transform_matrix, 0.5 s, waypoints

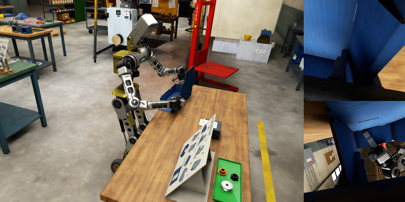R 479 -26 62, 13 96 -23, -99 14 0, 2. L 464 198 30, 38 -7 -92, 17 99 -1, 25. Base. Camera 766 -1634 887, -29 84 -47, 94 34 4
right matrix: -0.033 -0.991 0.133 0.479 -0.226 0.137 0.964 -0.026 -0.973 0.002 -0.229 0.062; gripper: 0.002
left matrix: -0.909 0.170 0.380 0.464 0.153 0.985 -0.075 0.198 -0.388 -0.010 -0.922 0.030; gripper: 0.025
base: 0.000 0.000 0.000

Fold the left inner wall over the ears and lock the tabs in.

right matrix: -0.036 -0.992 0.122 0.477 -0.240 0.127 0.963 -0.027 -0.970 0.006 -0.242 0.058; gripper: 0.000
left matrix: -0.881 0.173 0.441 0.466 0.152 0.985 -0.082 0.205 -0.448 -0.005 -0.894 0.033; gripper: 0.010
